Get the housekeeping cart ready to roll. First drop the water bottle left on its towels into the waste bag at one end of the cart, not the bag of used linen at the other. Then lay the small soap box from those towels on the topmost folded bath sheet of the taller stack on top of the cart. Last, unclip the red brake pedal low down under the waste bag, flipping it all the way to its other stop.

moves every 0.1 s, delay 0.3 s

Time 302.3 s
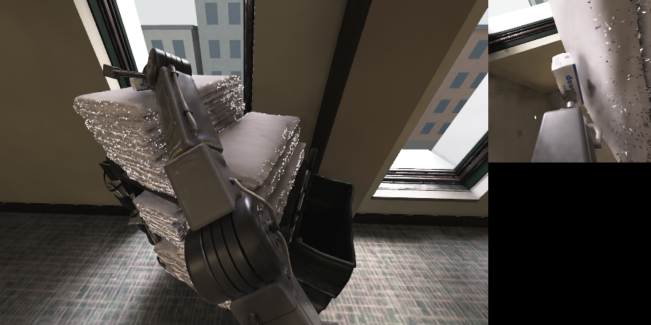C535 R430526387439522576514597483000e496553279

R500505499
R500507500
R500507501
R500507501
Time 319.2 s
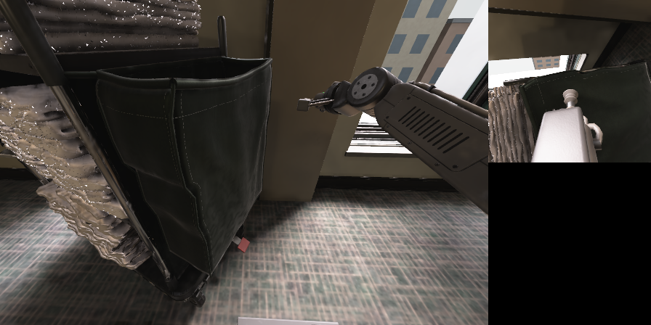C535 R543538376467534588539590480040e568544249

R490548513493496495500e466494518
R497554516492497497500e470496524
R504558518492498499500e474498529
R511560518493499501500
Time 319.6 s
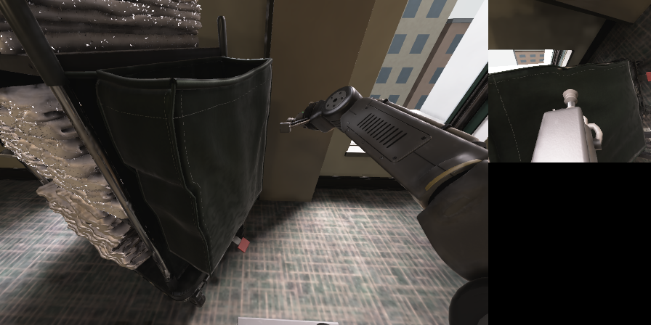C535 R535555379466547582551582474040e551540251

R518561516494501504500
R523561514495503505500e493505535
R529560512496504506500e502507536
R535560509497506507500e508509536
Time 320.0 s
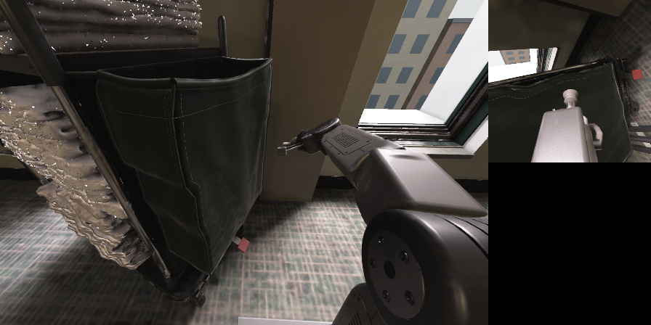C535 R538581387464556575551579466040e540539264

R537557505498508507500e511511533
R538552501500509507500e515512529
R538549498500509507500e519512526
R537545496500510506500e521512523
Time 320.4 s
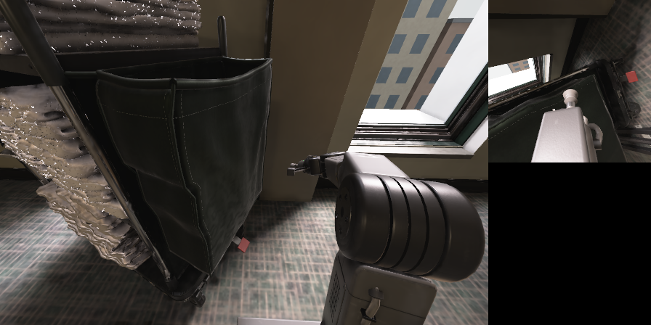C535 R551608392464556574541581458040e539542280

R534540494501511505500e521511518
R532536492501510504500e520511515
R528531491500509504500e519510512
R524526491500509503500e517509508
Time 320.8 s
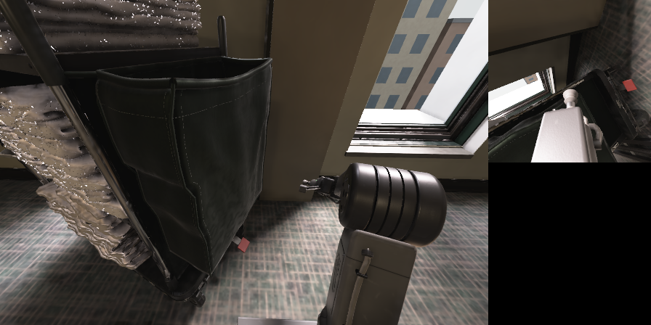C535 R568630390470553580525585453040e548547292

R520521492501507502500e515507506
R515516493500505502500e512506504
R510511495500504501500e508504502
R505506497
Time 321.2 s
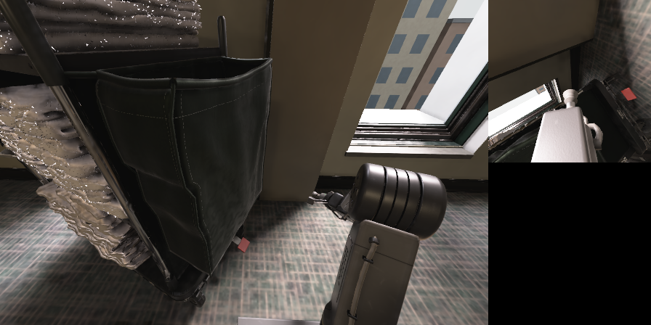C535 R580643387479551584514586451040e556552297

R501501499500501500500
R500500500
hold
hold
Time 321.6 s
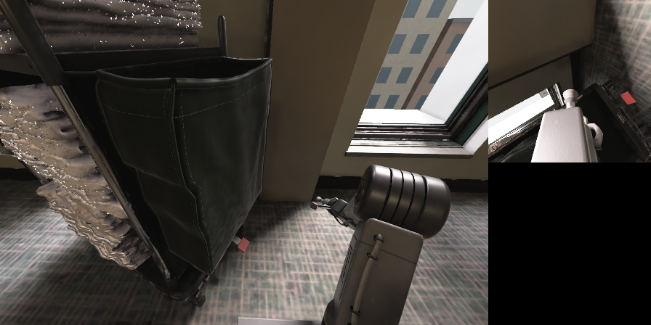C535 R584647385482550585511587451040e560554298

R490509501502497501500
R479521501504493502500
R470532501506490503500
R463538501507488503500
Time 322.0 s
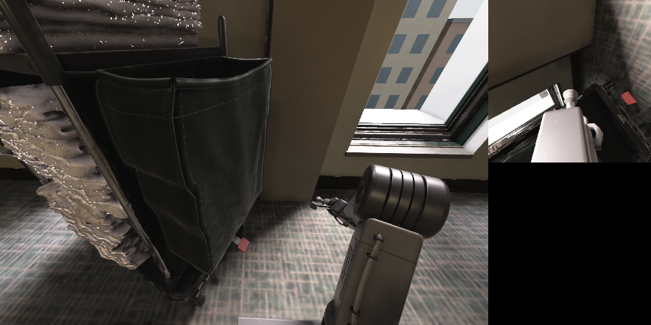C535 R584647385482550585511587451040e560554298

R460542500508487503500
R460542498508487504500
R461543494508487504500
R463543489508487504500
